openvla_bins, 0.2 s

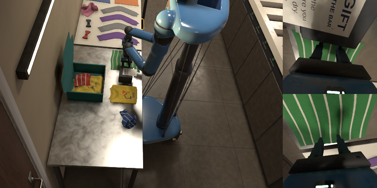R -133 -393 2342, -13 61 78, -99 -7 -11, 43. L -132 -232 2216, -13 60 79, -99 -7 -11, 43. Base. Camera 1653, 13 -60 -79

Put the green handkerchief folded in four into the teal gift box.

127 133 135 128 128 128 117 127 132 135 128 128 128 116 128 128 128
